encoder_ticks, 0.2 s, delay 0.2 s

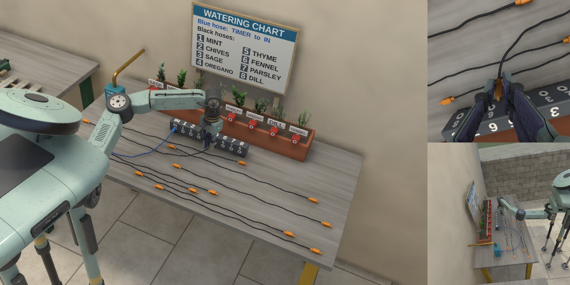R joints -24 105 88 79 -105 -95 -45, 788 -164 75, 0 0 -100, 18 98 0, 13. Torso joints 590. Base. Camera -378 -838 1320, 64 36 -67, 54 -84 6
1772,3245,3054,2945,856,972,1536,13,590,0,0,2048

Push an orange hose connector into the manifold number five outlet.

1780,3238,3083,2921,859,999,1371,0,591,0,0,2048
